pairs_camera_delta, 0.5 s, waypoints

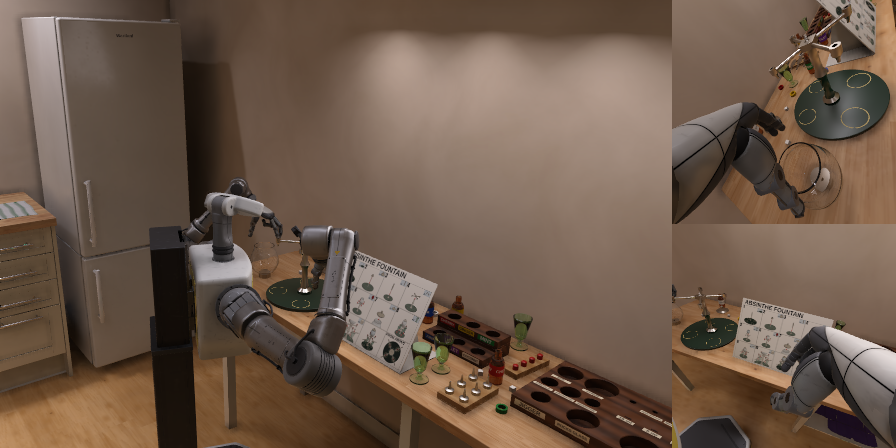R -37 166 1664, -31 75 59, 77 -17 62, 22, tips 14 24 134, 16 78 135, 7 47 79, -11 43 71. L -304 49 2462, -3 95 30, -100 -5 7, 104, tips 9 10 133, 26 -112 135, 7 -113 135, -11 -44 71. Base. Camera 1782, 3 -95 -30

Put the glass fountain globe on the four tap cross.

R: position x=+0 y=+0 z=+0 grip=-1 thumb thumb_x=+0 thumb_y=+0 thumb_z=+0 index index_x=+0 index_y=-1 index_z=+0 middle middle_x=+0 middle_y=+0 middle_z=+0 ring ring_x=+0 ring_y=+0 ring_z=+0 | L: position x=-1 y=+48 z=+15 rotation rx=-0.5 ry=-0.1 rz=+0.3 grip=-1 thumb thumb_x=+0 thumb_y=+0 thumb_z=+0 index index_x=+0 index_y=+0 index_z=+0 middle middle_x=+0 middle_y=+1 middle_z=+0 ring ring_x=+0 ring_y=+0 ring_z=+0 | base forward=+0 left=+0 turn_left=+0.0
